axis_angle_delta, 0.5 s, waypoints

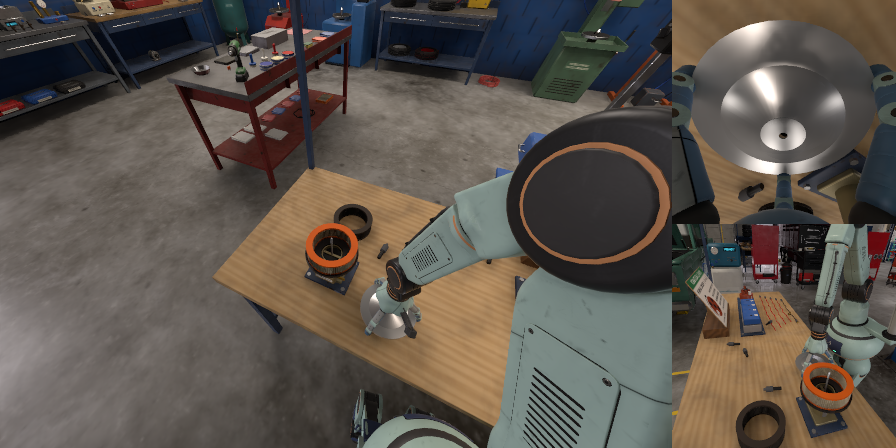R 291 144 34, 1 0 -100, 1 100 0, 142, tips 0 -86 143, 75 42 143, -74 43 143. Base. Camera 45 231 708, 60 17 -78, 27 -96 0

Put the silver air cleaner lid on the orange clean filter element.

position: 0.8 1.6 10.6; gripper: 14.1; thumb: 0.0 2.3 0.7; index: -3.2 -1.7 0.8; middle: 3.4 -1.9 0.8
base: 0.0 0.0 0.0
